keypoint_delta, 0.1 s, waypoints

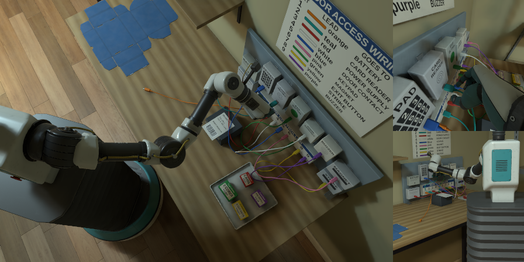R 227 1026 490, 49 81 31, 54 0 -84, 12, tips 14 28 124, 15 66 125, 7 44 74, -10 41 66, -22 39 59. Base. Camera 1216, -4 93 36, 100 5 0

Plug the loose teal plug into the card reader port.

R501499500502500493494501505t501505500i500496500m500500500r500500499l500500500 B500500500
